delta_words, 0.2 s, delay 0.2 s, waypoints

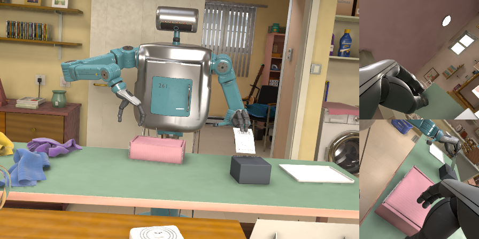R -187 315 1587, -5 100 1, 99 5 -16, 76, tips 15 1 124, 21 92 125, 4 92 125. L 274 293 1464, 10 50 -86, -6 87 50, 0, tips 15 -43 124, 21 -54 125, 4 -53 125. Base. Camera 460, 1 18 98, 100 -8 0

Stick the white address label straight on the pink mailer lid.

R down 1 open 1t500500500i500500500m500500500 L left 51 up 12 away 24 tipnear 1 cw 18t502489496i499507497m500504497 B500501500
